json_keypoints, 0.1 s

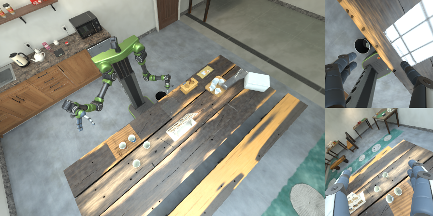R 578 -658 824, 84 -20 -51, -42 -83 -37, 126, tips 0 -75 146, 12 74 147, -12 74 147. L 413 346 199, -9 7 -99, 74 -66 -12, 100, tips 0 59 146, 12 -58 147, -12 -58 146. Base. Camera 1312 -365 1850, -39 25 -89, 64 77 -6
{"right": {"points": [478.1, -634.0, 885.7, 609.2, -597.2, 851.3, 547.5, -718.1, 797.2], "thumb": [0.0, -74.9, 145.6], "index": [11.5, 73.7, 146.7], "middle": [-11.5, 73.7, 146.7]}, "left": {"points": [424.3, 337.7, 318.4, 457.9, 306.5, 192.3, 369.1, 386.2, 206.1], "thumb": [0.0, 59.2, 145.7], "index": [11.5, -58.1, 146.7], "middle": [-11.5, -58.1, 146.5]}, "base": [0.0, 0.0, 0.000]}

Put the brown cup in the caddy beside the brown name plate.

{"right": {"points": [478.0, -633.8, 885.8, 609.2, -597.0, 851.4, 547.5, -717.9, 797.3], "thumb": [0.0, -74.8, 145.6], "index": [11.5, 73.6, 146.8], "middle": [-11.5, 73.6, 146.8]}, "left": {"points": [403.3, 257.0, 320.7, 435.0, 213.7, 197.7, 362.8, 309.3, 204.0], "thumb": [0.0, 59.0, 145.2], "index": [11.5, -57.1, 146.2], "middle": [-11.5, -57.3, 146.2]}, "base": [0.0, -0.1, 0.000]}
